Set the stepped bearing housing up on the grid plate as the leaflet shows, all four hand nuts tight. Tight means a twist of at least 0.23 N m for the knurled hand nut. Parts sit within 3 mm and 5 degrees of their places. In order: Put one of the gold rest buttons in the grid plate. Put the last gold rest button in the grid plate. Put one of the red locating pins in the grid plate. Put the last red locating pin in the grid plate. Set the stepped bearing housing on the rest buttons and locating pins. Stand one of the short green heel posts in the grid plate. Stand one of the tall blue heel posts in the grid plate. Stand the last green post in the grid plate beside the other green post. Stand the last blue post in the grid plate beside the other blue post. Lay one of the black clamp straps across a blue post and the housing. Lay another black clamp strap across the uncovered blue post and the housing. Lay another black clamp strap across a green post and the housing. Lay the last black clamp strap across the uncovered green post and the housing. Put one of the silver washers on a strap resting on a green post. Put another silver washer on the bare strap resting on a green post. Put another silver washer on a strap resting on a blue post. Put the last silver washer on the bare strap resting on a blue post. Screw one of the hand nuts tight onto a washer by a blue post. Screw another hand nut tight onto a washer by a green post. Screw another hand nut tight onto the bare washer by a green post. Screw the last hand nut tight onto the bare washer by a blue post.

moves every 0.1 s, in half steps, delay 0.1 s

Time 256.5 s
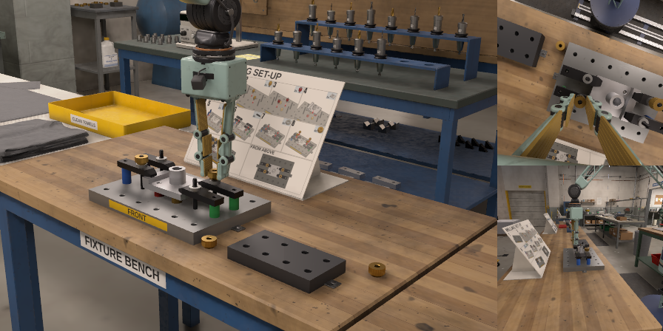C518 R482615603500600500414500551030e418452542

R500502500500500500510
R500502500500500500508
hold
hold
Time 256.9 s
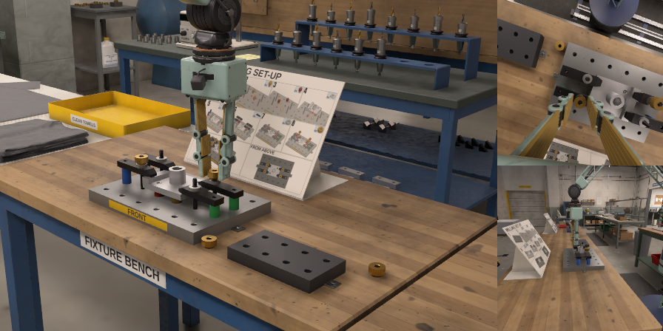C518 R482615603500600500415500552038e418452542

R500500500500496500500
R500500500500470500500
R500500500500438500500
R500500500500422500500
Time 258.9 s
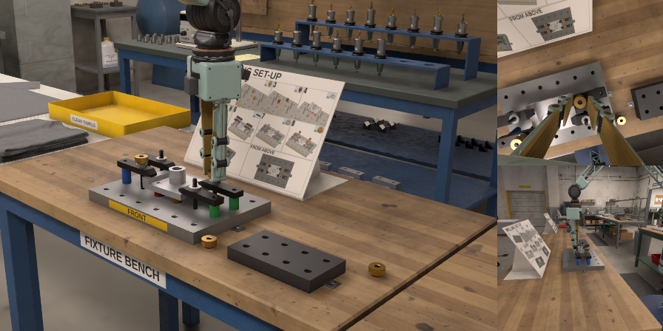C518 R482615603500600500547500412038e418452542

R502500500500418500500
R500500500500418500500
R498500500500420500500
R500500500500418500500
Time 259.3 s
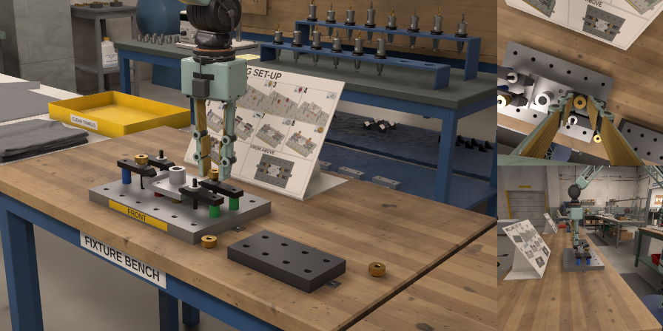C518 R482615603500600500586500449038e419452542

R500500500500418500500
R500500500500418500500
R500500500500418500500
R500500500500420500500
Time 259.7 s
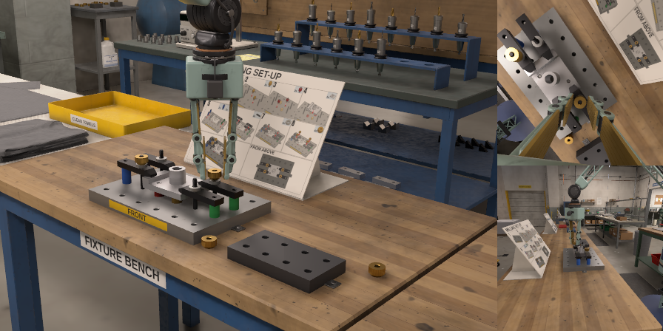C518 R482615603500600500599500515038e419452542

R500500500500420500500
R500500500500418500500
R500500500500418500500
R500500500500418500500
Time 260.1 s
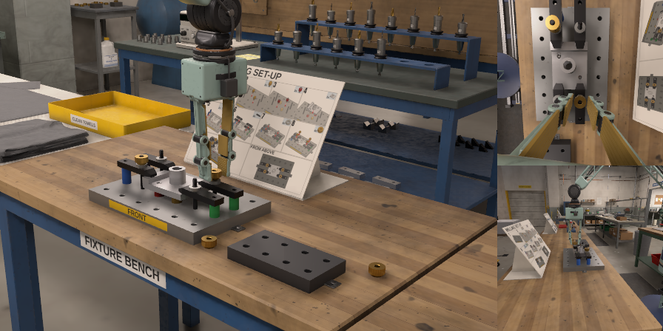C518 R482615603500600500572500569038e419452542

R500500500500418500500
R500500500500420500500
R500500500500420500500
R500500500500418500500
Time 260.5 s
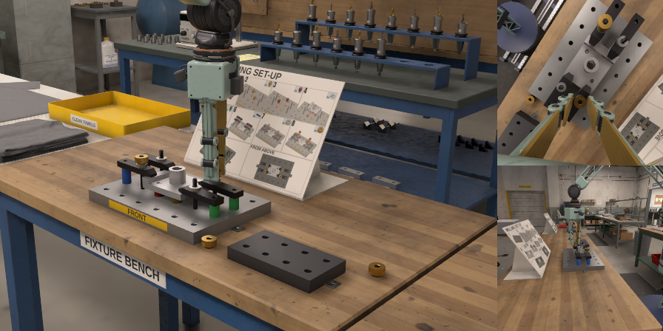C518 R482615603500600500519500598038e419452542

R500500500500418500500
R500500500500418500500
R500500498500434500500
R500500500500466500500
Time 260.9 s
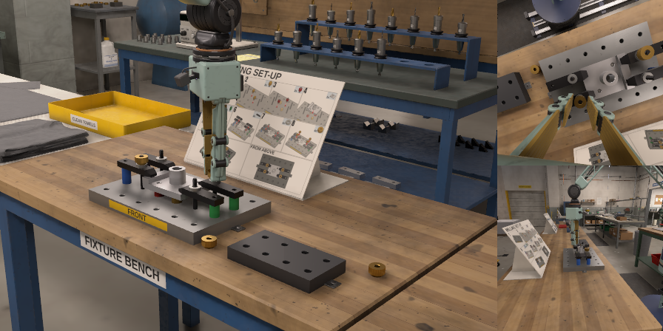C518 R482615603500600500466500594038e419452542

R500500500
hold
R500500500500502500462
R500500500
hold
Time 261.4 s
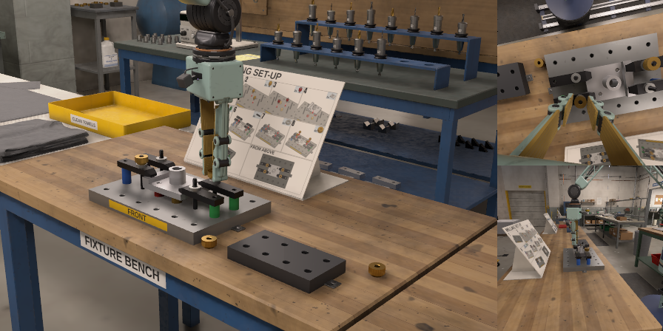C518 R482615603500600500452500588038e419452542

hold
hold
hold
R500500498500516500500
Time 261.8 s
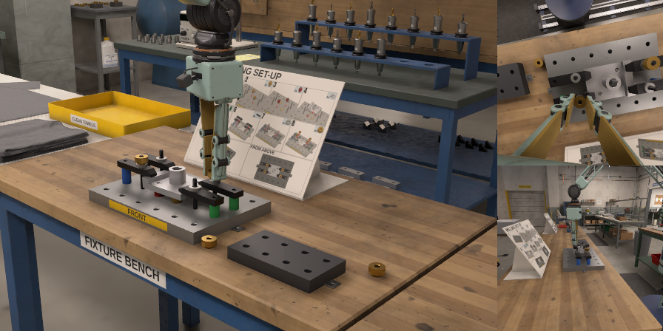C518 R482615603500600500452500588030e418452542

R500500498500548500500
R500500498500572500500
R500500500500580500500
R500500500500582500500
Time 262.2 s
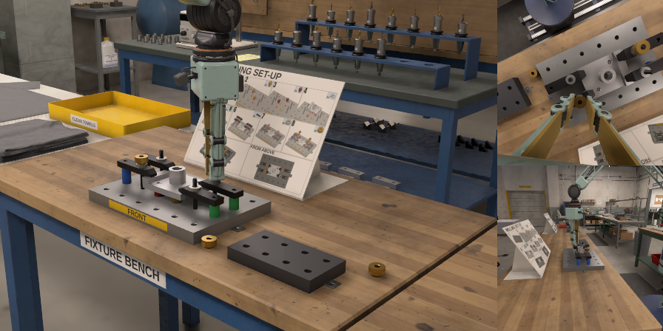C518 R482615603500600500474500596029e419452542

R500500500500584500500
R500500498500582500500
R500500498500582500500
R500500500500582500500
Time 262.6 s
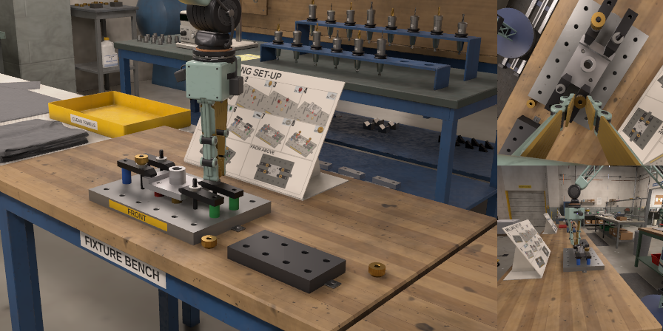C518 R482615603500600500534500594029e419452542

R500500500500582500500
R500500500500582500500
R500500500500582500500
R500500500500582500500
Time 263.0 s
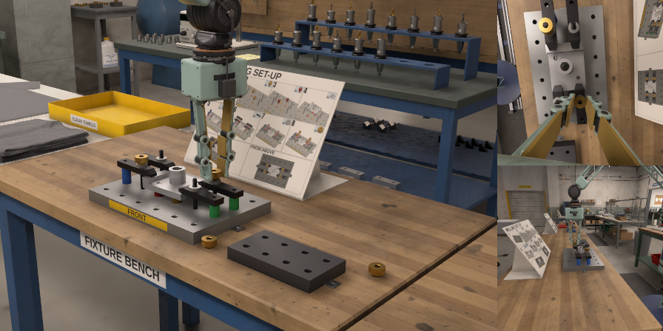C518 R482615603500600500586500550029e419452542

R500500500500582500500
R500500500500582500500
R500500500500580500500
R500500500500580500500
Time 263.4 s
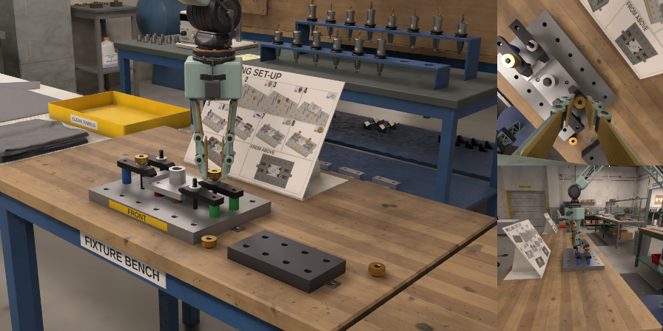C518 R482615603500600500600500491029e419452542

R500500500500582500500
R500500500500582500500
R500500500500582500500
R500500500500582500500
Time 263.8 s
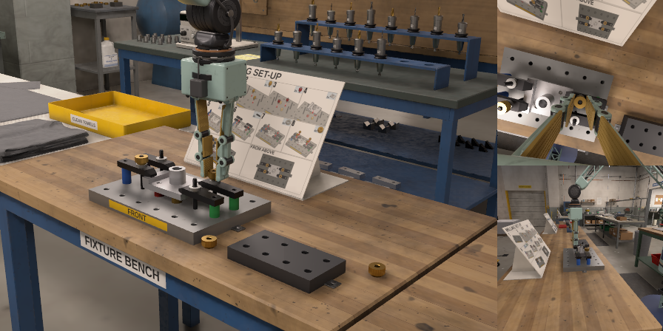C518 R482615603500600500581500442029e419452542

R500500500500582500500
R502500500500580500500
R502500500500580500500
R502500500500582500500
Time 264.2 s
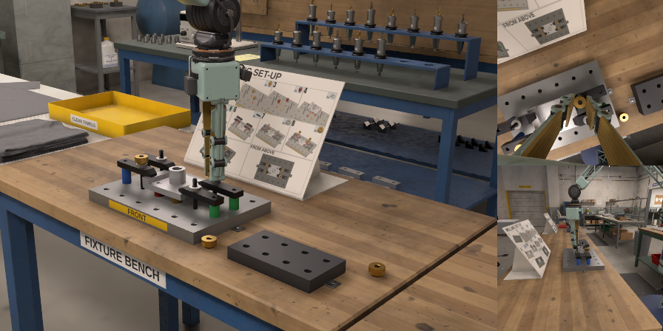C518 R482615603500600500525500403029e418452542

R500500500500582500500
R500500500500582500500
R500500498500582500500
R500500498500582500500
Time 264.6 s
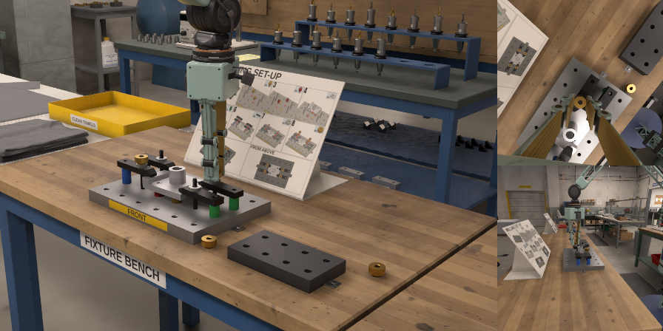C518 R482615603500600500465500406029e419452542

R500500498500582500500
R500500498500582500500
R500500498500582500500
R500500498500580500500
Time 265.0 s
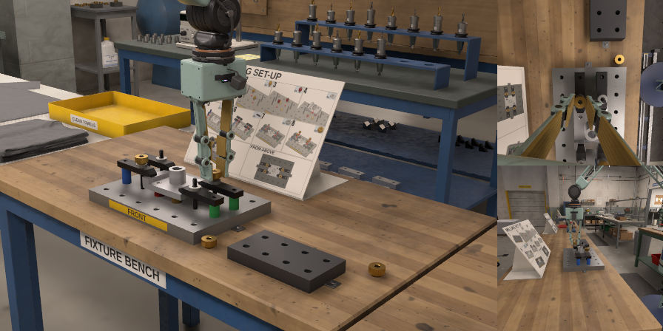C518 R482615603500600500422500438029e418452542

R500500498500580500500
R500500498500582500500
R500500498500582500500
R500500498500582500500
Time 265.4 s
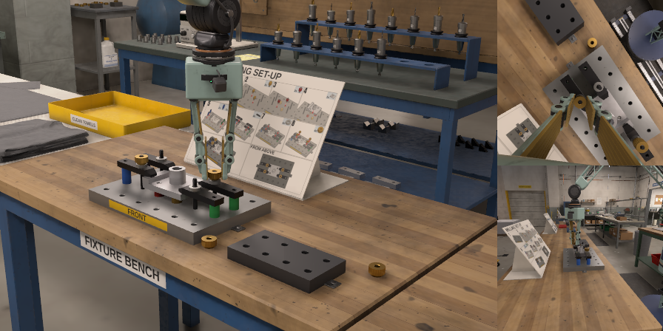C518 R482616603500600500400500493029e419452542

R500500498500578500500
R500500498500550500500
R500500498500520500500
hold
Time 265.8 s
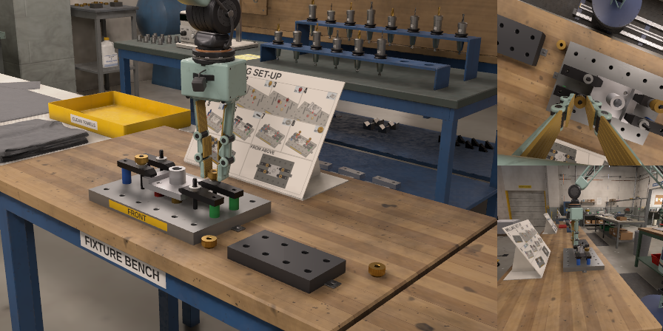C518 R482616603500600500414500551029e419452542

hold
R500500498500498500510
R500500498500498500508
hold
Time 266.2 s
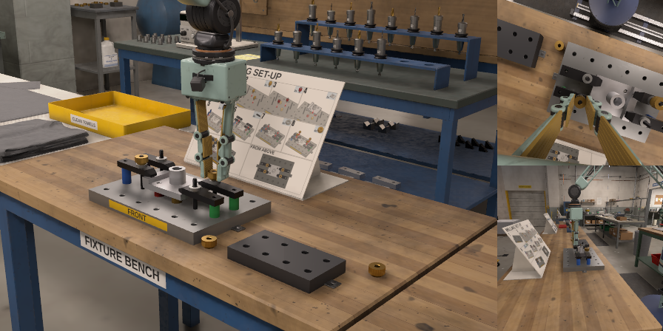C518 R482616603500600500415500553029e419452542

R500498500
R500498500500496500500
R500500500500468500500
R500500500500438500500
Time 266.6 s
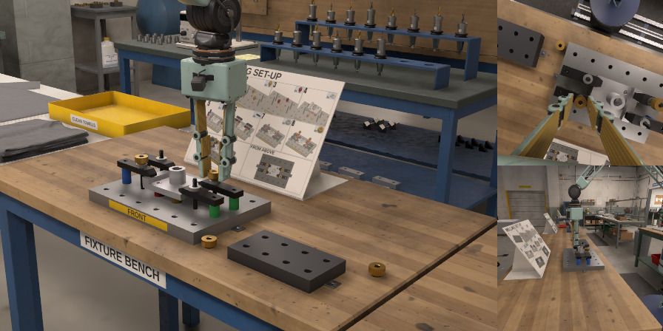C518 R482615602500600500413500549038e419452542

R500500500500422500500
R500500500500418500500
R500500500500418500500
R500500500500418500500
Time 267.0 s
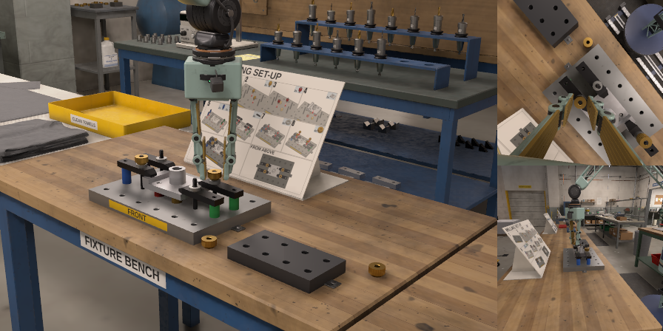C518 R482615603500600500400500494038e419452542

R500500500500418500500
R500500500500418500500
R500500500500418500500
R500500500500418500500
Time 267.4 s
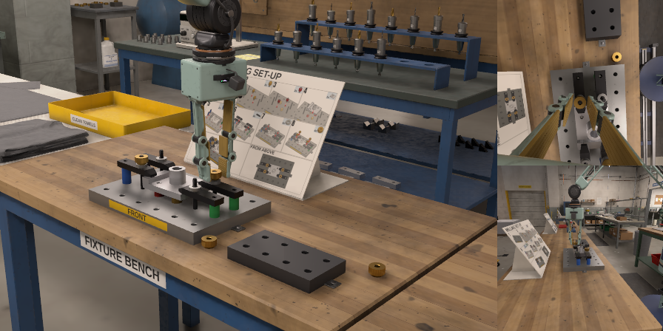C518 R482615603500600500422500437038e419452542

R500500500500418500500
R500500500500418500500
R500500500500418500500
R500500500500420500500
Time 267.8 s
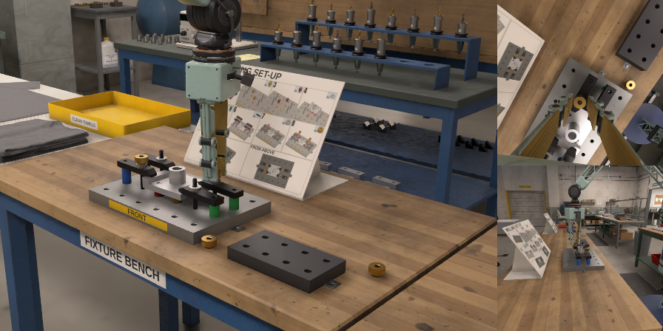C518 R482615603500600500466500406038e419452542

R500500500500420500500
R500500500500418500500
R500500500500418500500
R500500500500418500500
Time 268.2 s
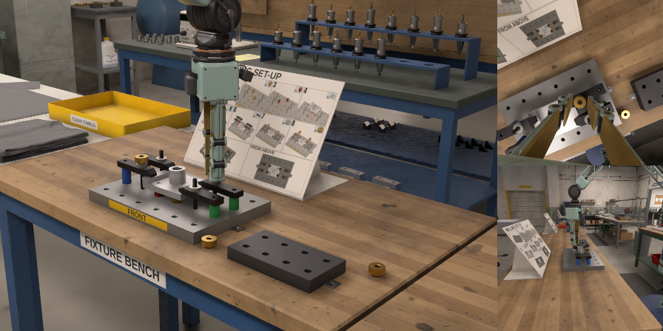C518 R482615603500600500533500406038e419452542

R500500500500418500500
R500500500500420500500
R500500500500420500500
R500500500500418500500
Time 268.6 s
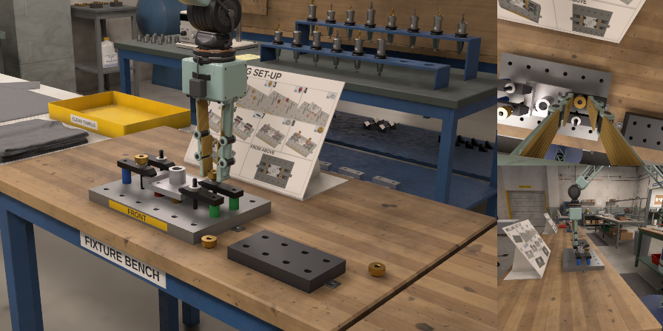C518 R482615603500600500582500442038e419452542

R500500500500418500500
R500500500500418500500
R500500500500418500500
R500500500500420500500
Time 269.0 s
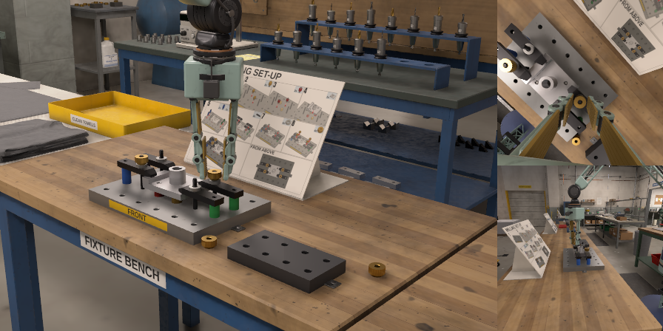C518 R482615603500600500600500492038e419452542

R500500500500420500500
R500500500500418500500
R500500500500418500500
R500500500500418500500
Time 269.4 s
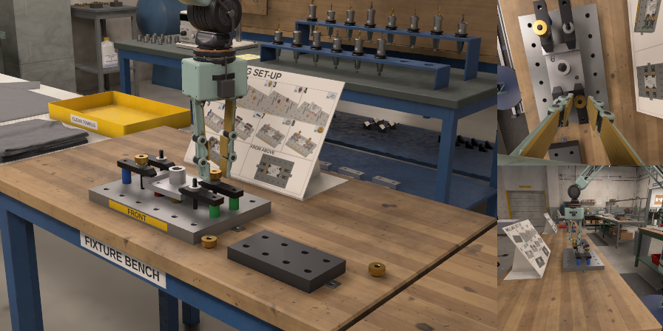C518 R482615603500600500582500558038e419452542

R500500500500418500500
R500500500500420500500
R500500500502420500500
R500500500502418500500
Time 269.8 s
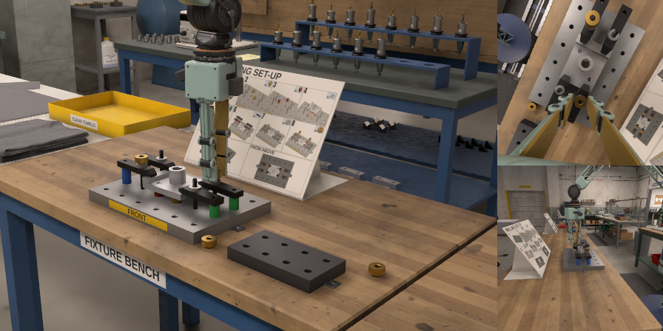C518 R482615603500600500534500594038e419452542

R500500500500418500500
R500500500500418500500
R500500500500420500500
R500500500500434500500
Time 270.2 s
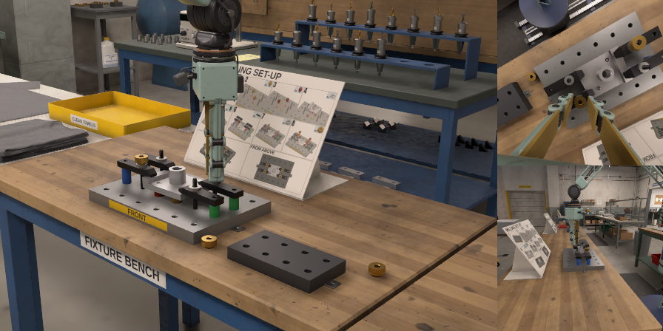C518 R482615603500600500473500596038e419452542

R500500500500466500500
hold
hold
R500500500500500500462
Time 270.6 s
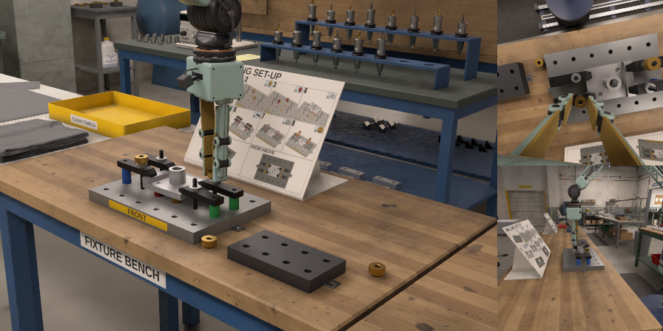C518 R482615603500600500452500588038e419452542

hold
hold
hold
hold
hold
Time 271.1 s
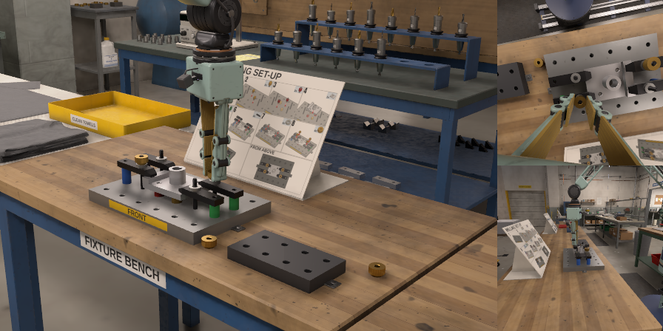C518 R482615603500600500452500588030e419452542

R500500500500516500500
R500500500500548500500
R500500500500574500500
R500500498500582500500
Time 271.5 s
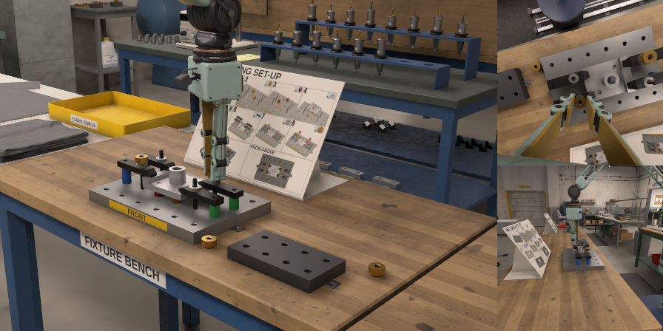C518 R482615603500600500466500594029e419452542

R500500498500582500500
R500500500500582500500
R500500500500580500500
R500500500500580500500
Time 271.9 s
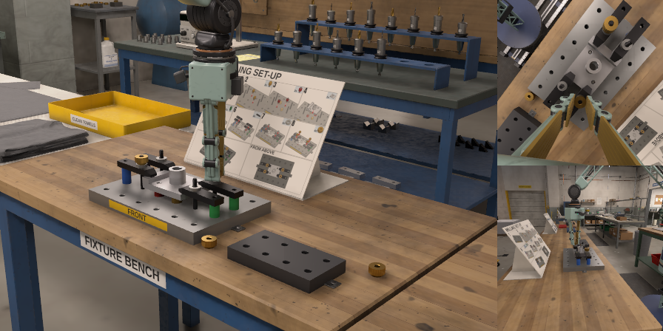C518 R482615603500600500527500596029e419452542

R500500500500582500500
R500500500500582500500
R500500500500582500500
R500500500500582500500
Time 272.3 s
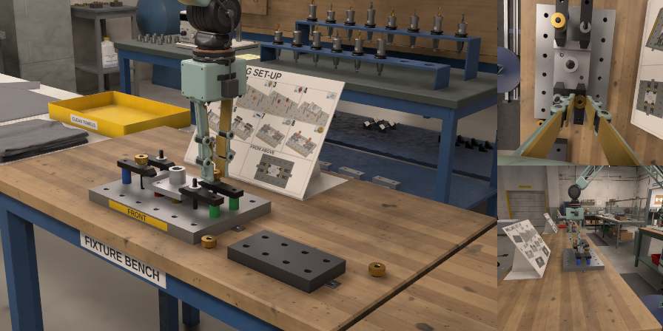C518 R482616603500600500578500563029e419452542

R500500500500582500500
R500500500500582500500
R500500500500580500500
R500500500500580500500
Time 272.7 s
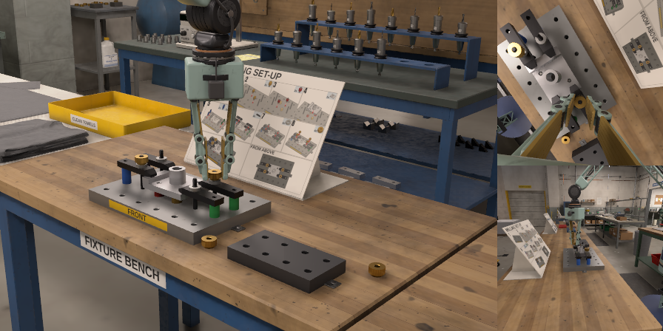C518 R482616603500600500599500514029e419452542

R500500500500582500500
R500500500500582500500
R500500500500582500500
R500500500500582500500
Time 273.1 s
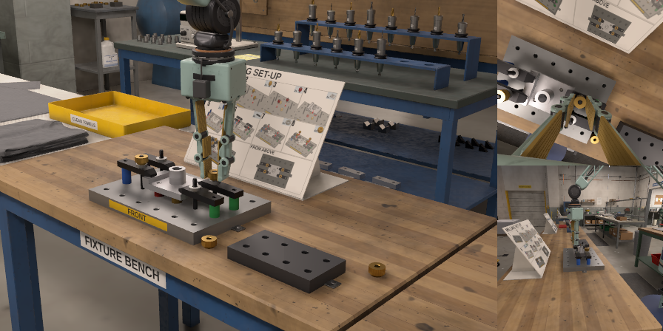C518 R482616603500600500586500448029e418452542

R500500500500582500500
R500500500500582500500
R500500500500582500500
R500500498500580500500
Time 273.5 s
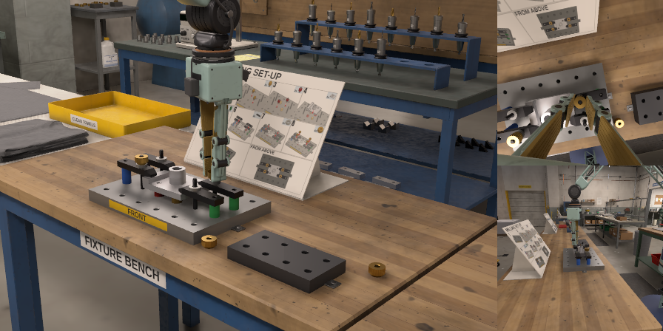C518 R482616603500600500540500408029e418452542

R502500499500580500500
R500500498500582500500
R500500500500582500500
R500500500500582500500
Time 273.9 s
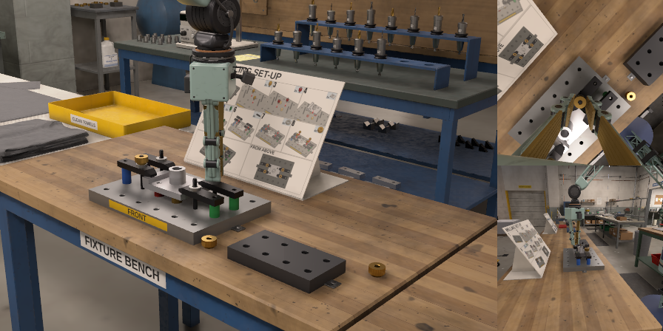C518 R482616603500600500488500401029e418452542

R500500498500582500500
R500500498500582500500
R500500498500580500500
R500500498500582500500
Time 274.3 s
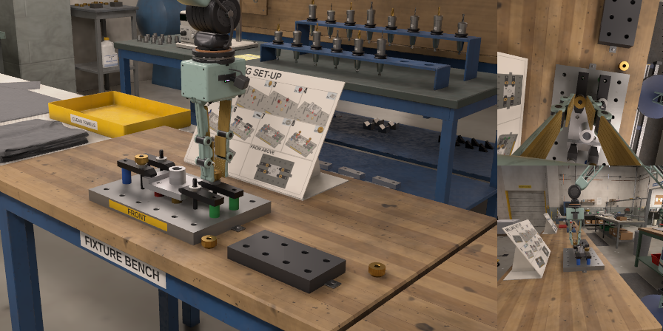C518 R482616603500600500432500426029e419452542

R500500498500582500500
R500500498500582500500
R500500498500582500500
R500500498500582500500
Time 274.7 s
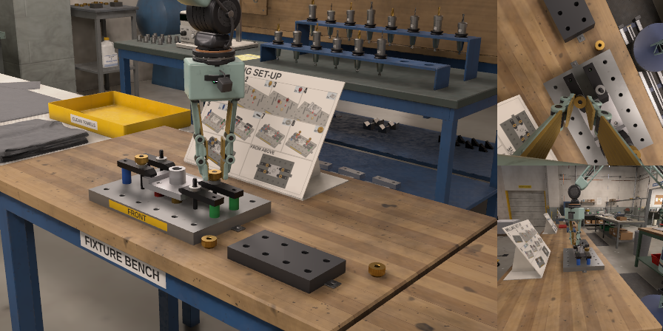C518 R482616603500600500401500486029e419452542

R500500498500580500500
R500500498500576500500
R500500498500550500500
R500500498500520500500
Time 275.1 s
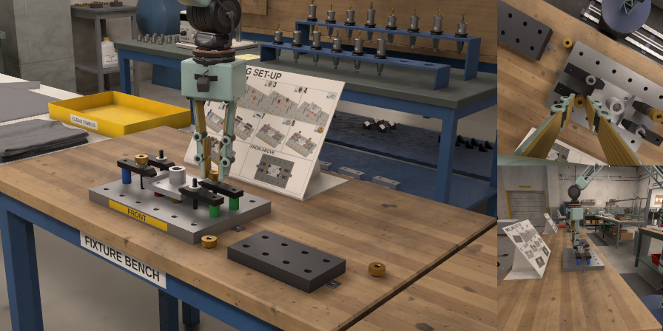C518 R482616603500600500410500545029e419452542

hold
hold
R500500498500498500510
R500500498500498500508
hold
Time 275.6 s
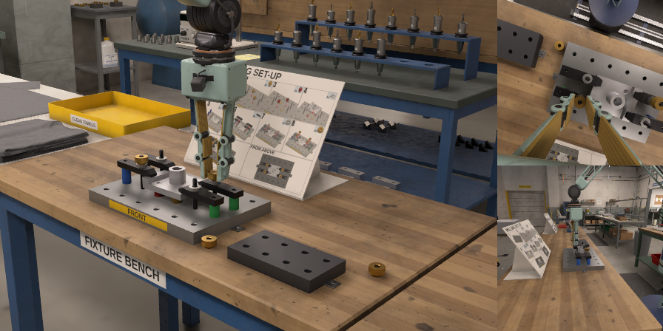C518 R482616603500600500415500553029e419452542

hold
R500498500500496500500
R500500502500470500500
R500500500500438500500
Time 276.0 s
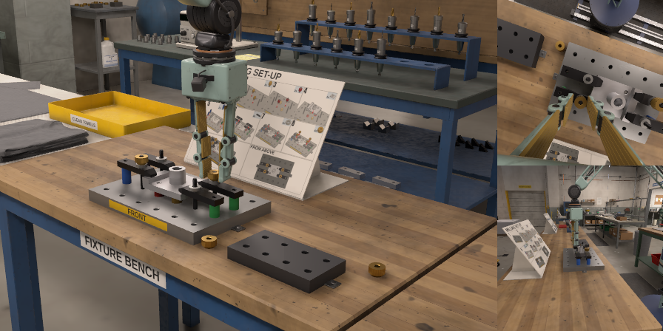C518 R482616602500600500414500551038e419452542

R500500500500420500500
R500500500500416500500
R500500500500418500500
R500500500500420500500
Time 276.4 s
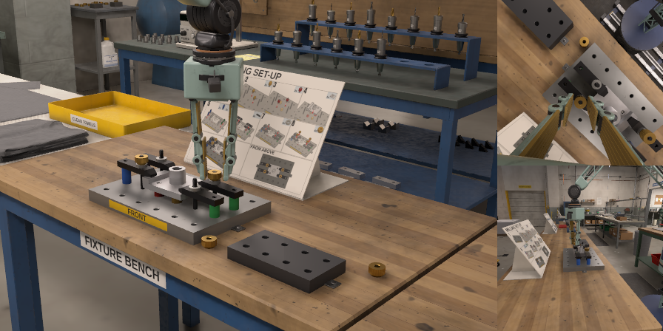C518 R482616603500600500400500501038e419452542

R500500500500418500500
R500500500500418500500
R500500500500418500500
R500500500500418500500
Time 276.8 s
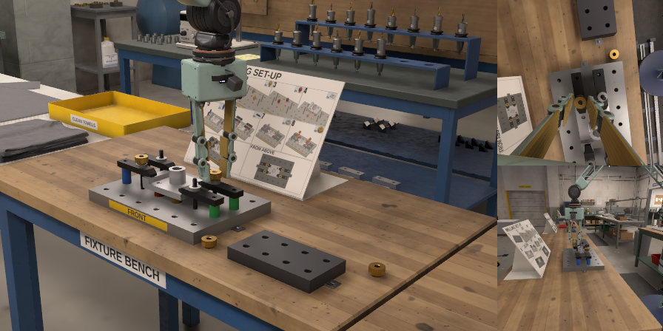C518 R482616603500600500418500443038e419452542

R500500500500418500500
R500500500500420500500
R500500500500420500500
R500500500500418500500
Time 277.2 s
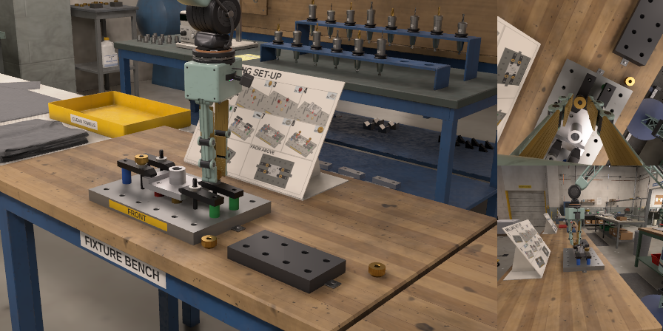C518 R482616603500600500459500409038e419452542

R500500500500418500500
R500500500500418500500
R500500500500418500500
R500500500500420500500
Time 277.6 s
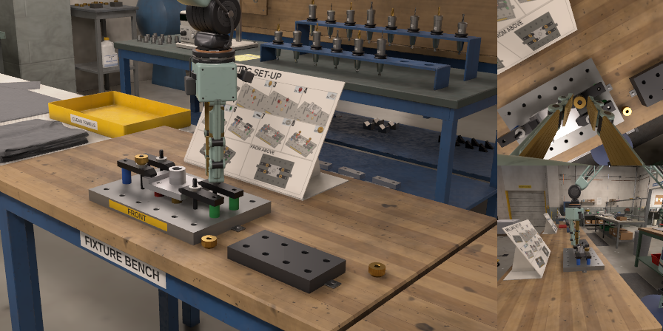C518 R482616603500600500526500404038e419452542

R500500500500420500500
R500500500500418500500
R500500500500418500500
R500500500500420500500
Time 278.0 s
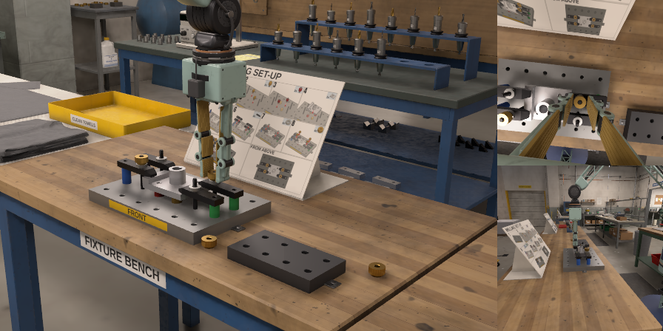C518 R482616603500600500572500430038e419452542

R500500500500420500500
R500500500500418500500
R500500500500418500500
R500500500500418500500
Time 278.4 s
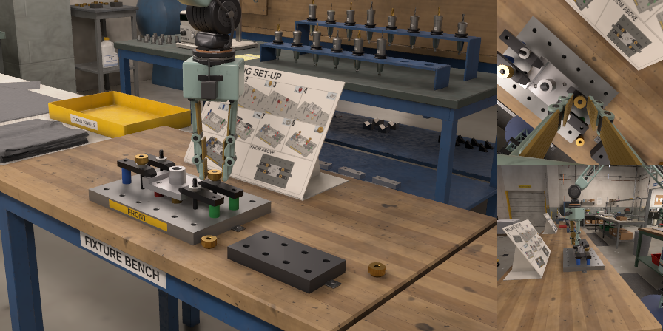C518 R482616603500600500600500492038e419452542

R500500500500418500500
R500500500500420500500
R500500500500420500500
R500500500500418500500
